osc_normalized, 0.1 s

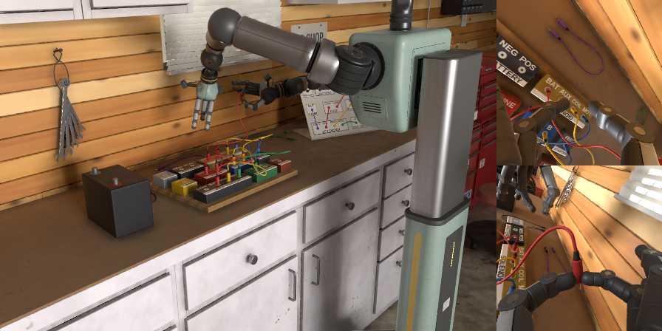R 734 -4 239, 50 85 -17, 76 -33 56, 5, tips 0 -13 128, 23 78 145, 0 10 129, -23 89 140. L 706 215 228, 39 -12 -91, 61 -71 35, 24, tips 0 22 144, 23 -99 133, 0 -20 147, -23 -105 127. Base. Camera -686 1364 658, 67 -66 -33, -71 -71 -2

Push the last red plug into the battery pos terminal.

[0.000, 0.000, 0.000, 0.000, 0.000, 0.000, 1.00, 0.000, 0.000, 0.000, 0.000, 0.000, 0.000, 0.000, 0.000, 0.000, 0.000, 0.000, 0.000, 0.027, -0.136, 0.108, 0.050, -0.113, -0.196, 0.62, 0.000, 0.000, 0.000, 0.000, 0.000, 0.000, 0.000, 0.000, 0.000, 0.000, 0.003, 0.006, 0.000, 0.000, 0.000]
